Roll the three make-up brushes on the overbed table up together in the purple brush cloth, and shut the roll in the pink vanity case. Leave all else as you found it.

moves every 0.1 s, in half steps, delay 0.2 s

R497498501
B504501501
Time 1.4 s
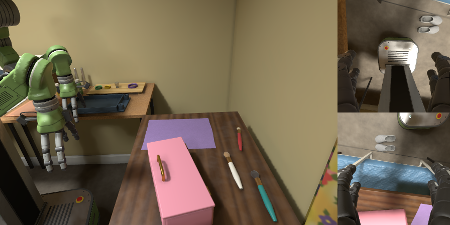C528 R418596371500600500485500599126t518426647i518574647m482574647r482426647e347561379 L392604451500600500515500401126t518574647i518426647m482426647r482574647e324561480

R500500500 L497498501 B513502503
B525504506
B536507508
B546509510
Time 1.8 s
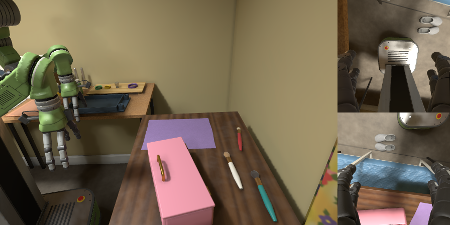C528 R419596372500600500484500599126t518426647i518574647m482574647r482426647e349561380 L393603451500600500516500401126t518574647i518426647m482426647r482574647e326561480

B552510512
R502500504 B555510513
B554510512
B551509511
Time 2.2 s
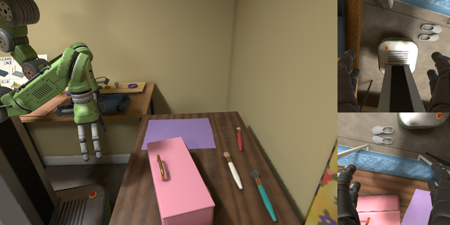C528 R443596383500600500481500598126t518426647i518574647m482574647r482426647e368561387 L414604462500600500519500402126t518574647i518426647m482426647r482574647e342561487

B544508510
B534507508
B523505506
B511502503
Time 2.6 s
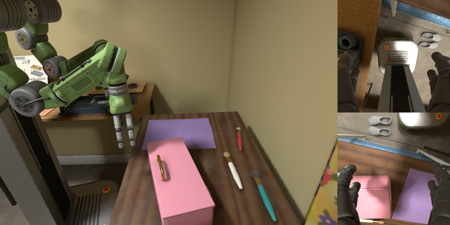C528 R464597394499600500478500598126t518426647i518574647m482574647r482426647e390561397 L433604472499600500522500402126t518574647i518426647m482426647r482574647e360561495

B508500502
B516500503
B531501505
B542502507
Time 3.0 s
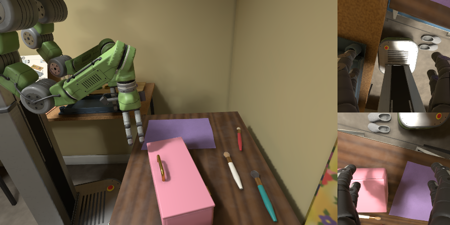C528 R469596397500600500477500597126t518426647i518574647m482574647r482426647e396561400 L437603475500600500523500403126t518574647i518426647m482426647r482574647e366561498

B549502509
B550502509
B545502508
B535502506
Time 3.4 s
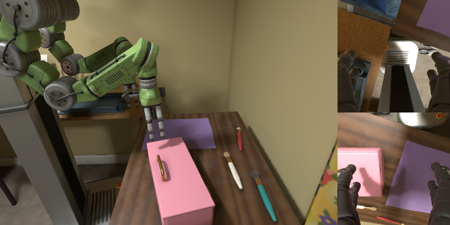C528 R489596405500600500475500597126t518426647i518574647m482574647r482426647e414561405 L455604481499600500525500403126t518574647i518426647m482426647r482574647e381561502

B521501504
hold
hold
hold
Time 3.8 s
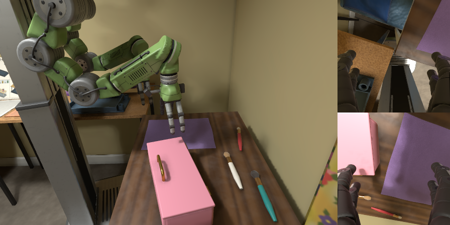C528 R502597410500600500473500596126t518426647i518574647m482574647r482426647e429561410 L467604487499600500527500404126t518574647i518426647m482426647r482574647e394561507

hold
hold
hold
hold
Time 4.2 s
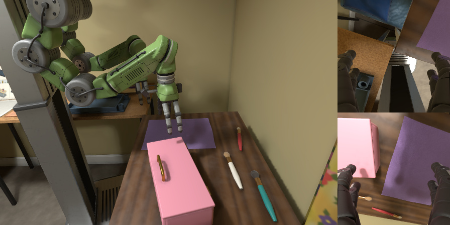C528 R500596410500600500473500596126t518426647i518574647m482574647r482426647e429561410 L465603486500600500527500404126t518574647i518426647m482426647r482574647e394561507

hold
hold
hold
hold
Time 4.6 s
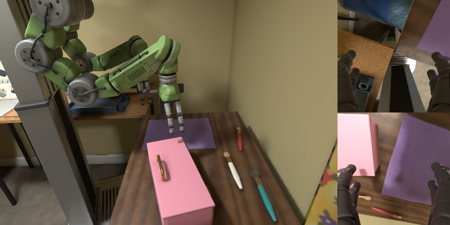C528 R501596410500600500473500596126t518426647i518574647m482574647r482426647e429561410 L466604486500600500527500404126t518574647i518426647m482426647r482574647e394561507

hold
hold
hold
hold
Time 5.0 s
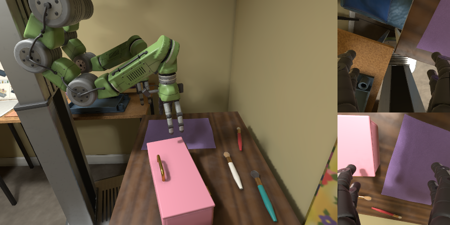C528 R501596410500600500473500596126t518426647i518574647m482574647r482426647e429561410 L466604486500600500527500404126t518574647i518426647m482426647r482574647e394561507

hold
hold
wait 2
R521498512500488500500t500504500i500496500m500496500r500504500 L518492501500488500500t500496500i500504500m500504500r500496500
R543498522500476500500t500509500i500491500m500491500r500509500e540490502 L537482503500476500500t500490500i500510500m500510500r500490500
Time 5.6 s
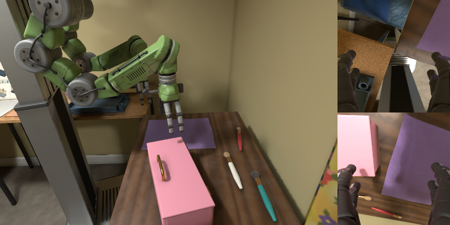C528 R501596410500600500473500596126t518426647i518574647m482574647r482426647e429561410 L466604486500600500527500404126t518574647i518426647m482426647r482574647e394561507

R558500527500468500500t500512500i500489500m500489500r500511500 L552476502500470500500t500488500i500512500m500512500r500488500
R565500523500462500500t500510500i500489500m500489500r500511500 L558476503500466500500t500490500i500511500m500511500r500489500
R564498514501460498500t500507500i500489500m500489500r500511500 L559474502500464500500t500493500i500511500m500511500r500489500
R557496501501462498500t500505500i500489500m500489500r500511500 L558472503501464498500t500495500i500511500m500511500r500489500
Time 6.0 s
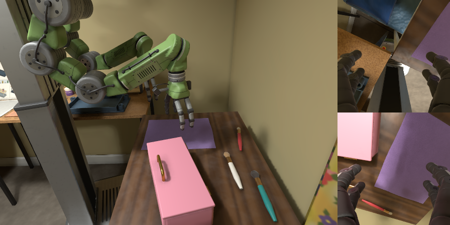C528 R510596414499600500456500590110t518437647i518563647m482563647r482437647e437560411 L474600487499600500543500410109t518563647i518438647m482438647r482562647e401559505

R551496483501462498500t500505500i500489500m500489500r500511500 L555472504501464498500t500495500i500511500m500511500r500489500
R547496467499460497500t500506499i500489499m500489499r500511499 L554472503499466497500t500494500i500511500m500511500r500489500
R544494451499460497500t500507500i500489495m500489495r500511495 L556472502499466497500t500493500i500511500m500511500r500489500
R542494443501462498500t500508499i500488489m500488489r500512489 L556472502501464498500t500492500i500511500m500511500r500489500
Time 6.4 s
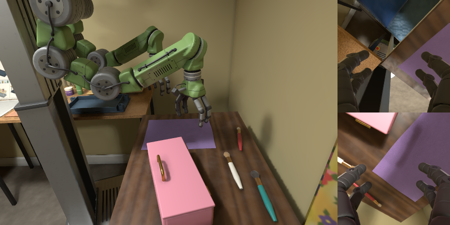C528 R522596414499600500435499576091t518444647i518551647m482551647r482449647e449557411 L485595487499600500563501423090t518556647i518449647m482449647r482551647e414557502

R540494438501462498500t500509498i500488485m500488485r500512485 L556472502500464500500t500491500i500512500m500512500r500488500
R540496435499462497500t500509495i500489489m500489489r500511489 L556474502500464500500t500491500i500512500m500512500r500488500
R540494435498462499500t500509491i500490494m500490494r500510494 L558472503499464497500t500491500i500512500m500512500r500488500
R539494437498462499500t500510487i500490498m500490498r500510498 L555472504499466497500t500490500i500513500m500513500r500487500
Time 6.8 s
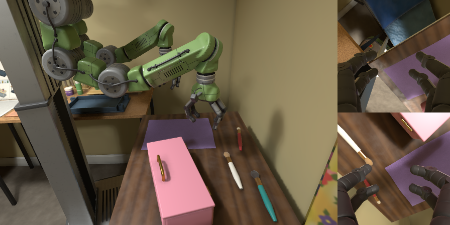C528 R533595401500600501414499550061t518456645i518533634m482533634r482467634e458554408 L500589488499600500583501444064t518544647i518464647m482464647r482536647e427553500

R539494437499462497500t500511490i500495500m500495500r500505500 L555472504501466498500t500488500i500506500m500506500r500494500
R539494437499462497500t500509494i500495500m500495500r500504500 L555472504501464498500t500488500i500506500m500506500r500494500
R539492437499462497500t500507498 L555472504499464497500t500488500
R538494439498462499500t500507499i500498500m500498500r500502500 L554474503498466499500t500494498i500512497m500512497r500488497
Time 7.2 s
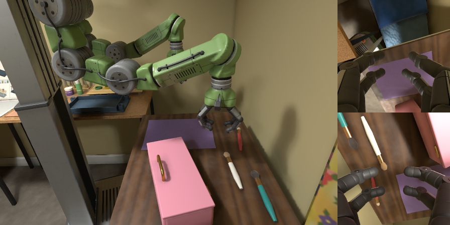C528 R542595387500600501403500524037t518470632i518523631m482523631r482477631e467549402 L512583488500600500595500468038t518531647i518476647m482476647r482524647e439549499

R531494451498468499500t500504499i500498499m500498499r500502499 L546476504500470500500t500498500i500501500m500501500r500499500
R523494465499478497500t500507497i500492496m500492496r500509496 L535482504501478498500t500498500
R508496482499488497500t500499500i500499500m500499500r500501500 L516488505499488497500
Rt500503499i500496498m500496498r500505498 L501494503i500498500m500498500r500502500
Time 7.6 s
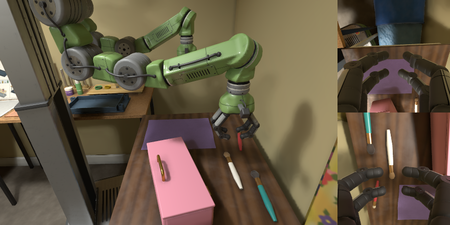C528 R550594375499600501400499499027t518477630i518520630m482520630r482479630e476544396 L524579489499600500600501491024t518523646i518483646m482483646r482517646e451544498

Rt500499502i500504502m500504502r500496502
hold
R499498502i500504502m500504502
hold
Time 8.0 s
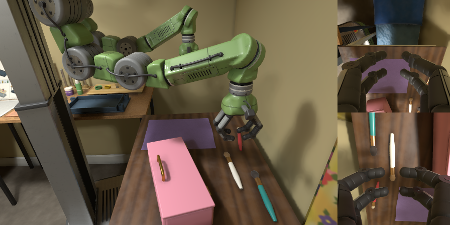C528 R550594373500600500400500495023t518479630i518518629m482518629r482482629e477543395 L525578489500600500600500495025t518521647i518480647m482480647r482520647e453543498

R499502502 L499502502
R496514502e503514499 L497514501e504514500
R496530502e503530499 L496530502e503530499
R497544501e503542499 L496546502e503544499
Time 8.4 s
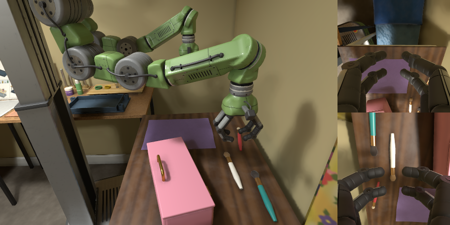C528 R551595373500600500400500495026t518479631i518521631m482521631r482479630e477543395 L525578489500600500600500495025t518521647i518480647m482480647r482520647e453543498

R499548502e503546499 L497550501e503550499
R497546501e503546499 L497546501e503548499
R497540501e503544499 L497540501e504542500
R497538501e503542499 L497540501e504542500
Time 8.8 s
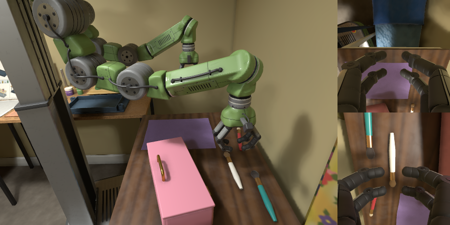C528 R551605373500600500400500495026t518479631i518521631m482521631r482479630e477551395 L525589489500600500600500495025t518521647i518480647m482480647r482520647e453552498

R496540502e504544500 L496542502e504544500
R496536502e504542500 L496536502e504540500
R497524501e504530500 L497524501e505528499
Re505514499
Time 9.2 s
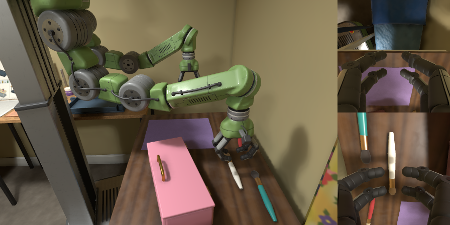C528 R550614373500600500400500495026t518479631i518521631m482521631r482479630e477561395 L525598489500600500600500495025t518521647i518480647m482480647r482520647e453562498

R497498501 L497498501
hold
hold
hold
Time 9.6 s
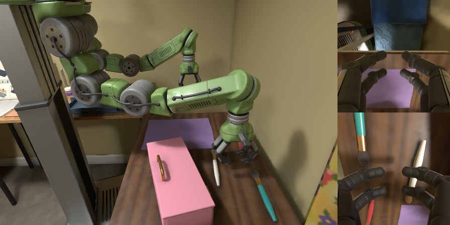C528 R550616373500600500400500495026t518479631i518521631m482521631r482479630e477565395 L525600489500600500600500495025t518521647i518480647m482480647r482520647e453565498

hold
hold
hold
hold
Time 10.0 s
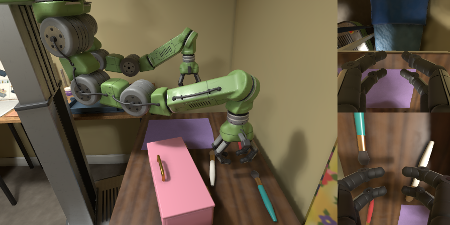C528 R550616373500600500400500495026t518479631i518521631m482521631r482479630e477565395 L525600489500600500600500495025t518521647i518480647m482480647r482520647e453565498

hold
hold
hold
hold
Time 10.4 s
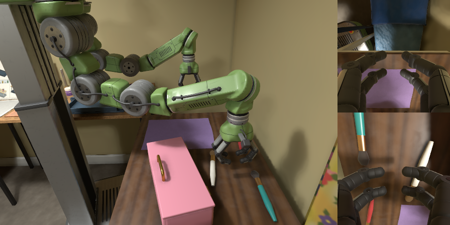C528 R550616373500600500400500495026t518479631i518521631m482521631r482479630e477565395 L525600489500600500600500495025t518521647i518480647m482480647r482520647e453565498

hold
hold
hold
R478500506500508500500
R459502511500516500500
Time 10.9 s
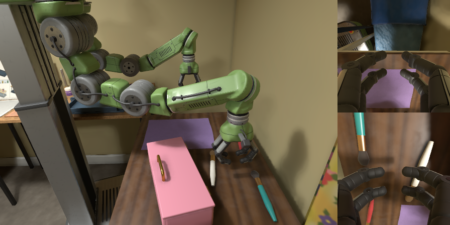C528 R550616373500600500400500495026t518479631i518521631m482521631r482479630e477565395 L525600489500600500600500495025t518521647i518480647m482480647r482520647e453565498

R444504514500520500500
R438504515499522502500
R444504514499520502500
R459504511501514503500
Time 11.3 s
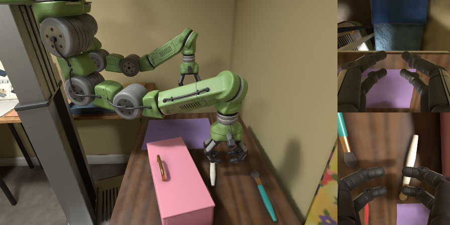C528 R542617375501600500400501507026t518479631i518521631m482521631r482479630e470569397 L525600489500600500600500495025t518521647i518480647m482480647r482520647e453565498

R478502506502508501500
hold
hold
hold
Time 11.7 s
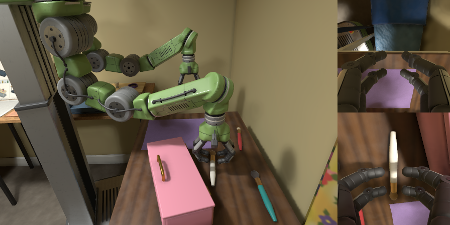C528 R535618377500600500401500516026t518479631i518521631m482521631r482479630e463572399 L525600489500600500600500495025t518521647i518480647m482480647r482520647e454565498

hold
hold
R496496502
hold
R496498502
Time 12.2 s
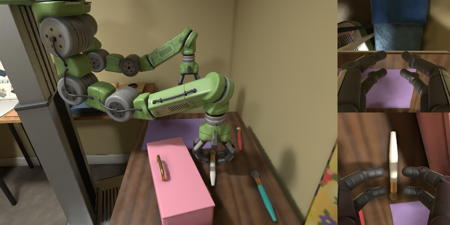C528 R535618377500600500401500516026t518479631i518521631m482521631r482479630e463572399 L525600489500600500600500495025t518521647i518480647m482480647r482520647e453565498

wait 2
R497518501500502500500
R499540502500504500500
R500546500
R500538500498502499500
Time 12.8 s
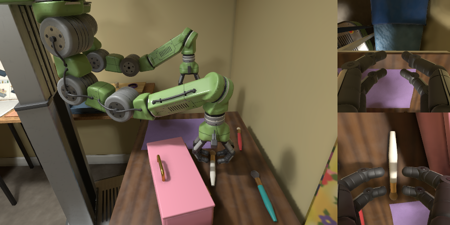C528 R535619377500600500401500517026t518479631i518521631m482521631r482479630e462573399 L525600489500600500600500495025t518521647i518480647m482480647r482520647e453565498

R497534501
R496530502
R497516501
hold
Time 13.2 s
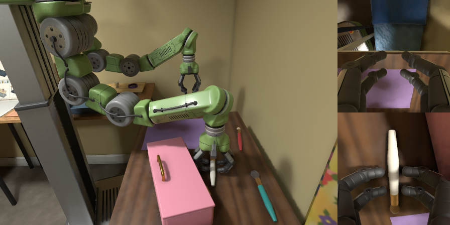C528 R535627377500600500402500518026t518479631i518521631m482521631r482479630e462577399 L525600489500600500600500495025t518521647i518480647m482480647r482520647e453565498

R497500501
hold
Rt500505500i500497500m500497500r500503500
Rt500507500i500495500m500495500r500505500
Ri500495500
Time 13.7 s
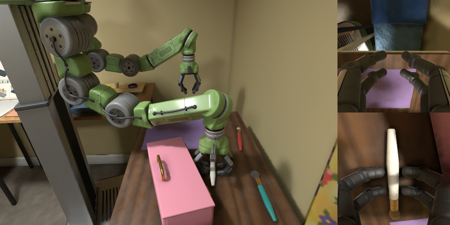C528 R535630377500600500402500518026t518479631i518521631m482521631r482479630e461578399 L525600489500600500600500495025t518521647i518480647m482480647r482520647e453565498

Ri500495500m500495500r500505500
Rt500497500i500499500m500495500r500505500
Ri500501500m500499500r500505500
Rt500501499i500497499m500498499r500502499
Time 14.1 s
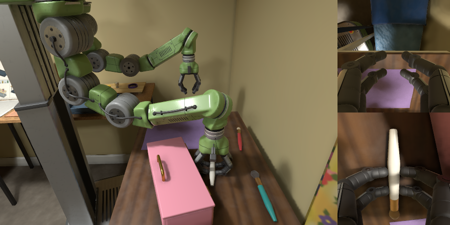C528 R535630377500600500402500518016t518485631i518517631m482516631r482484631e461578399 L525600489500600500600500495025t518521647i518480647m482480647r482520647e454565498

Rt500504498i500493497m500495497r500505497
Rt500506497i500490495m500491495r500508495
Ri500492496m500492496
hold
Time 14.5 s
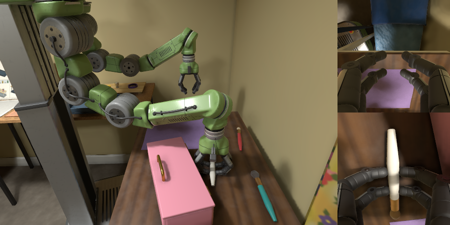C528 R535630377500600500402500519015t518484630i518515630m482515630r482486630e461578399 L525600489500600500600500495025t518521647i518480647m482480647r482520647e454565498

hold
R497488501
R498476503
R497466510
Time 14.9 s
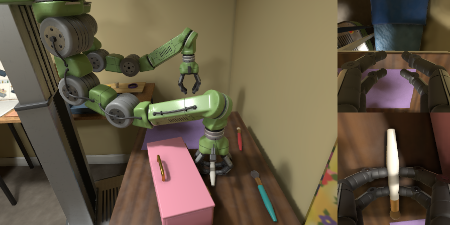C528 R535630377500600500402500518014t518485630i518514630m482514630r482486630e461578399 L525600489500600500600500495025t518521647i518480647m482480647r482520647e453565498

R495462520500498500500
R492454542500496500500
R488452565501494498500
R486464589499494497500
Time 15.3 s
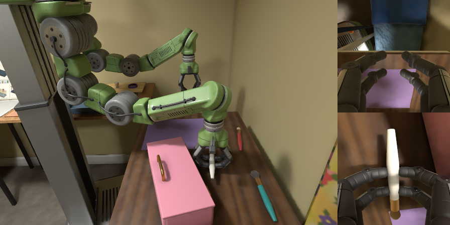C528 R534623380500600500402500518014t518485630i518514630m482514630r482486630e461576400 L525600489500600500600500495025t518521647i518480647m482480647r482520647e453565498

R484482604499494497500
R484494613501494498500
R484498613501494498500
R482502612501492498500
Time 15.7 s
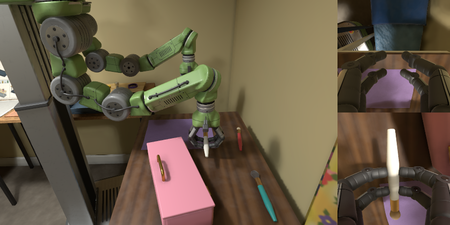C528 R532617399503600499401503513014t518485630i518514630m482514630r482486630e456575406 L525600489500600500600500495025t518521647i518480647m482480647r482520647e453565498

R483508610501492498500
R484520599501494498500
R486530584501496498500
R488536560501496498500
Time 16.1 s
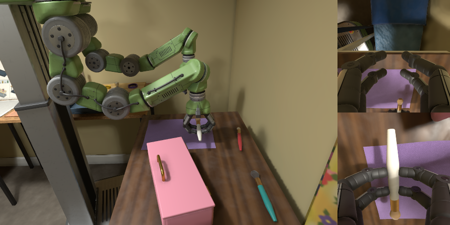C528 R528619423504600499400504508014t518485630i518514630m482514630r482486630e453577413 L525600489500600500600500495025t518521647i518480647m482480647r482520647e454565498

R494534538
R496532519
R496530507
R497518501
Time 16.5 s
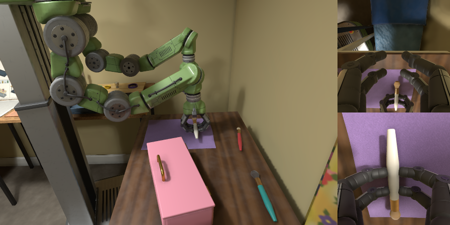C528 R527626435505600499400505506014t518485630i518514630m482514630r482486630e451582416 L525600489500600500600500495025t518521647i518480647m482480647r482520647e454565498

hold
hold
Rt500503499i500495498m500495498r500506498
Rt500501499i500498499m500498499r500502499
Rt500499500i500501500m500501500r500499500
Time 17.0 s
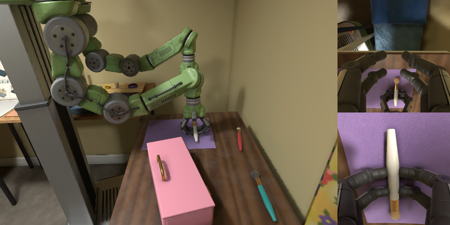C528 R527630435505600499400505506014t518485630i518514630m482514630r482486630e450584416 L525600489500600500600500495025t518521647i518480647m482480647r482520647e453565498

Rt500499500i500501500m500501500
Rt500498500i500502500m500502500r500499500
hold
R497496501
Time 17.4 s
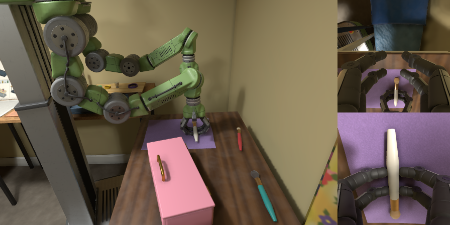C528 R527630435505600499400505506017t518483630i518516630m482516630r482484630e450584416 L525600489500600500600500495025t518521647i518480647m482480647r482520647e453565498

R500482500r500499500
R503466499m500501500r500498500
R515456495500502500500i500501500
R529452486502504501500
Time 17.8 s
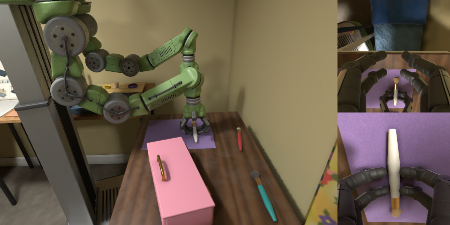C528 R527629435505600499400505506019t518482630i518517630m482517630r482484630e451583416 L525600489500600500600500495025t518521647i518480647m482480647r482520647e453565498

R551452476501508503500
R568458470501510503500t500500501
R582472466501510503500
R586486462499510502500
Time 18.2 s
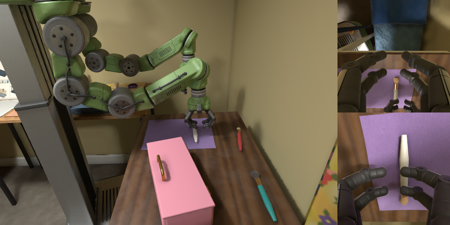C528 R533619432504600500400504509020t518482630i518518630m482518630r482482631e458577417 L525600489501600500600499495025t518521647i518480647m482480647r482520647e453565498

R587496460499510502500
R586500462500510500500
R578500464500510500500
R566500469500508500500
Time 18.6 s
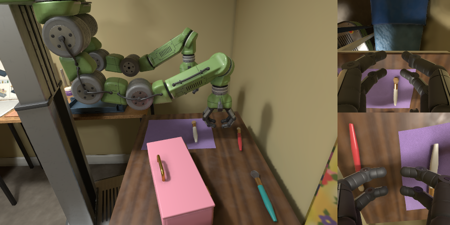C528 R552616424501600500401501516020t518482631i518518630m482518630r482482631e476570416 L525600489501600500600499495025t518521647i518480647m482480647r482520647e453565498

R551500479500506500500
R536498486499504497500
R516498493499502497500
hold
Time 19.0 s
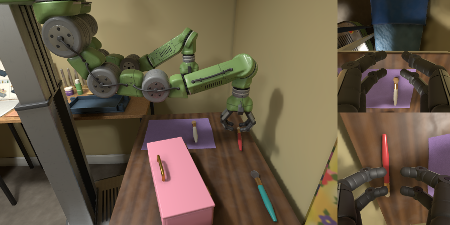C528 R567616417499600500403499522020t518482631i518518630m482518630r482482631e490562413 L525600489501600500600499495025t518521647i518480647m482480647r482520647e453565498

hold
hold
R501516503t500499500i500502500m500502500r500498500
R502534504
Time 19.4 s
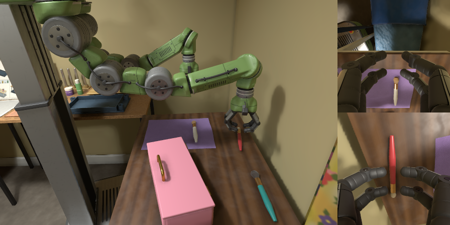C528 R569616416499600500403499523020t518482631i518518630m482518630r482482631e492561413 L525600489500600500600500495025t518521647i518480647m482480647r482520647e453565498

R501542503
R501540503
R499536502
R497528501
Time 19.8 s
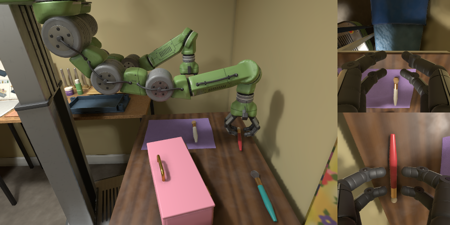C528 R570621417499600500403499523023t518481631i518519630m482519630r482481631e493562413 L525600489500600500600500495025t518521647i518480647m482480647r482520647e453565498

R496522502
R497520501
R497512501
R497504501
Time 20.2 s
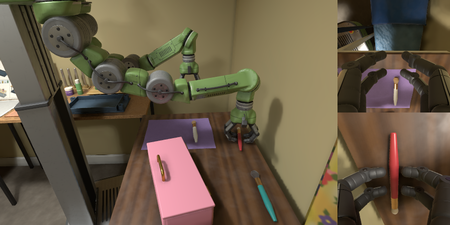C528 R570629417499600500403499523023t518481631i518520630m482520630r482480631e493564413 L525600489500600500600500495025t518521647i518480647m482480647r482520647e453565498

hold
Rm500500501
Rt500503501i500498501m500498501r500502501
Rt500505501i500496501m500496501r500504501
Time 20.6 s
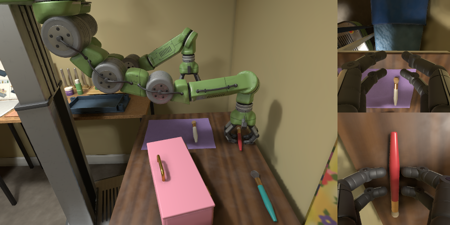C528 R570630417500600500403500523023t518481630i518520630m482520630r482481630e493564413 L525600489500600500600499495025t518521647i518480647m482480647r482520647e453565498

Rt500504500i500495500m500495500r500505500
Rt500503500i500495500m500495500r500505500
Rt500502500i500495500m500495500r500505500
Rt500498500i500500501m500495500r500505500
Rt500499499i500499499m500499499r500501499
